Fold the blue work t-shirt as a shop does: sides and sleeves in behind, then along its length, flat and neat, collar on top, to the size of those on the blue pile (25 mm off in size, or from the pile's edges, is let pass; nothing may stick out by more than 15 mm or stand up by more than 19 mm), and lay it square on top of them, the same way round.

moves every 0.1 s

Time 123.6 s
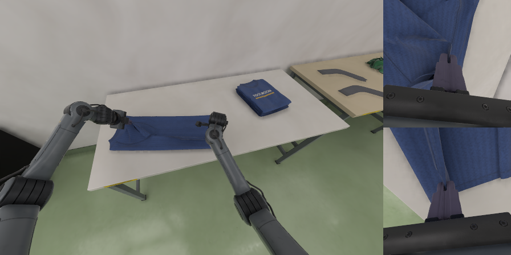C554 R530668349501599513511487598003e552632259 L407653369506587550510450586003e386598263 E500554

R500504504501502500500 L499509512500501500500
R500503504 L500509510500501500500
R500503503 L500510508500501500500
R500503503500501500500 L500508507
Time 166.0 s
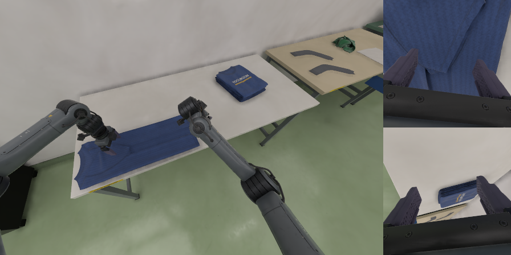C557 R512631360531574559426480564094e557616267 L394665325500600500493500600093e368582259 E506557

R452476507515473478500e504476515
R453484503513472477500e504473515
R452492501512469475500e504469516
R456503499509469478500e504468514
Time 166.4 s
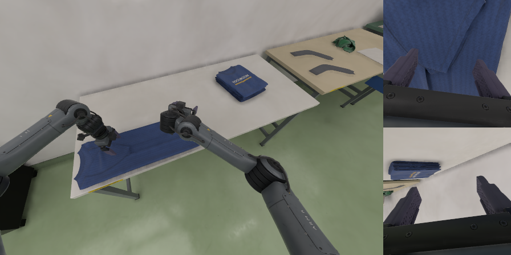C557 R491623362523549584403502525094e558604274 L394665325500600500493500600093e368582259 E506557

R462516498504469482500e507469512
R471526497498470487500e508468510
R482531495492474493500e509470508
R493533492486480497500e508474506
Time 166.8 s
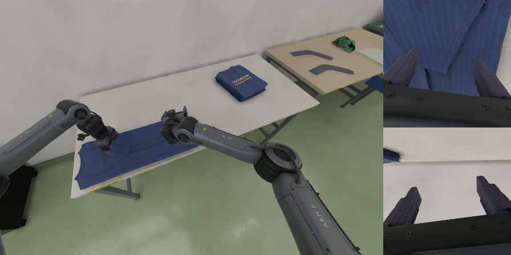C557 R479633361494547588404523482094e561590279 L394665325500600500493500600093e368582259 E506557

R500533488483484498500e508476505
R507531486481488499500e508477504
R515529484480492499500e509479503
R520526482480495499500e508479502
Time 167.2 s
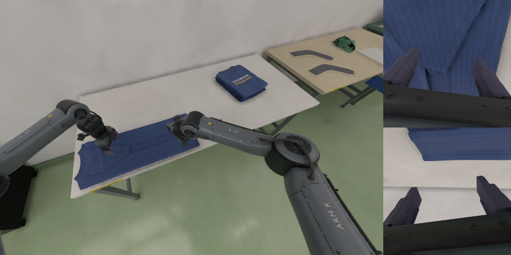C557 R482647355480569570410516459094e565580280 L394665325500600500493500600093e368582259 E506557

R523523480480498498500e504482501
R526519480480500497500e504483501
R527515481481502498500e505482501
R527511483483504497500e504485501
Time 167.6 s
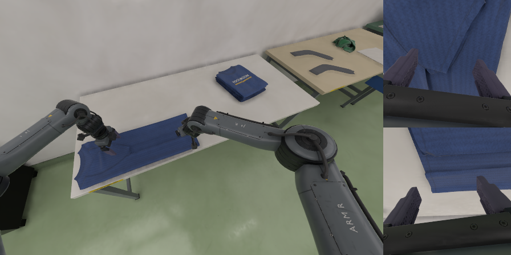C557 R493656346482587547411506455094e568571281 L394664325500600500493500600093e368581259 E506557

R526508484485504497500e503488500
R523505485487504498500e503488500 Le500498500
R520504487489504498500e502490500 Le500500501
R516502489492504498500e501493500
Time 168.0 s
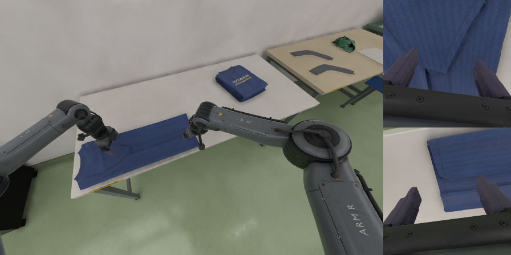C557 R503659339488595529408501460094e569567281 L394665325500600500493500600093e368581259 E506557

R510500493494503498500e500495500 Le500502499
R506501497e498496500
R503501497498501499500
hold
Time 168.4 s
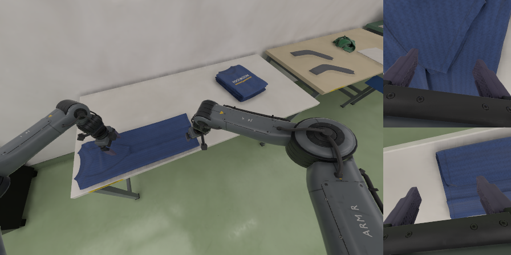C557 R506659337491597524407500463094e569565281 L394665325500600500493500600093e368582259 E506557

R499500501500500500500
hold
hold
L504500502500498500500
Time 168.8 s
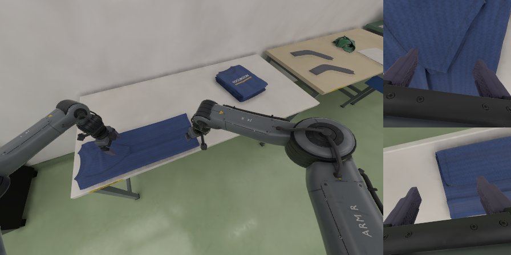C557 R506659337491597524407500463094e569565281 L394665325500600500493500600093e368582259 E506557

R500501500500500500496 L510500506501494499500e503495505
R500501500 L514500510502492499500e504493506
R499501500500500500494 L515500511502491499496e506493509
R499501499 L517501511502490498500e506494508
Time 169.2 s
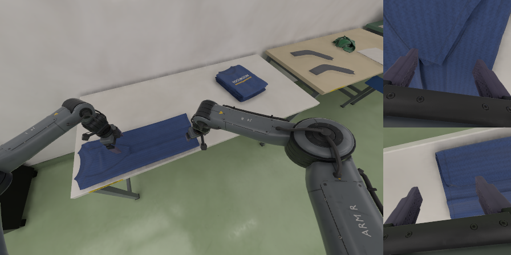C557 R506659337491597524407500463088e569565281 L399665328501600502482498598093e370580262 E506557

R499502499500500500497 L519500512503489498493e507494510
R499502500 L521500512503488498500e507498508
R499502500500500500497 L522500514503488498492e509500510
R499502499 L522501514503487498500e510504510
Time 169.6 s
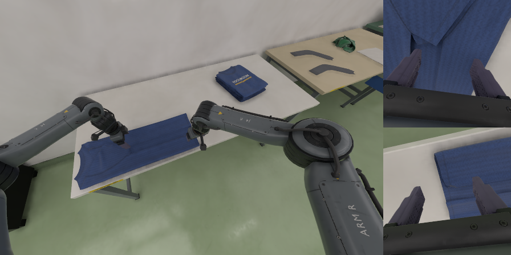C557 R506660337491597524407500463082e568566281 L408665334504600507465495593083e374578267 E506557

R499502499500500500497 L524500515504486498497e511505511
R498502499 L525501515504485498500
R498502499500499500497 L525500517504485498496
R499502500 L526500517503485498500
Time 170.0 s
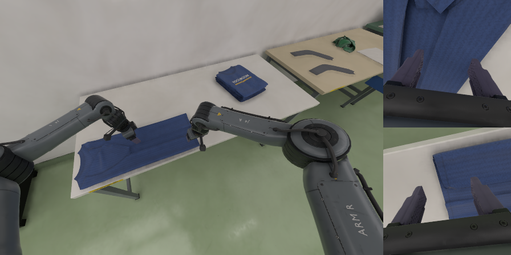C557 R505661336491597524407500463076e568566281 L418665340504599513447491584075e379581271 E506557

R499502500500500500497 L527500517503485498497
R499502499 L528500517504484497500
R498502499500500500496 L527501518504484497496
R498503499 L527501518504484498500
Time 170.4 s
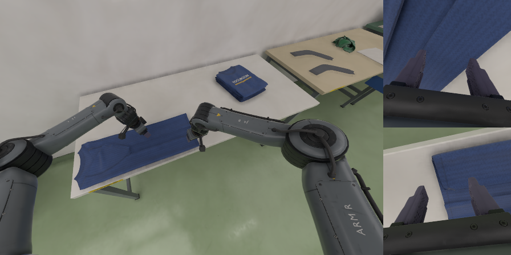C557 R505662336491597524407500463069e567567281 L430665348504598519428490568068e387583277 E506557

R499502500500500501497 L528500518504484498497
R499502500 L529500518504484498500
R499502499500500500496 L529500518504483497497
R498502499 L528500518504483497500
